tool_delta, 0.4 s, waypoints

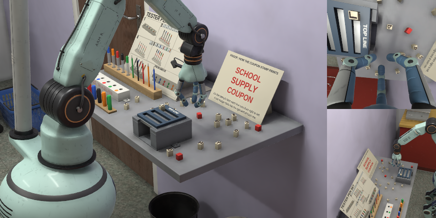R 73 747 1627, -2 100 6, 97 1 23, 27, tips 0 -22 146, 19 11 146, -17 10 146. Base. Camera 868, -2 43 90, 100 4 0

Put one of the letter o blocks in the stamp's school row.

R431633516501494472502t500501500i500499500m498501501 B500500500
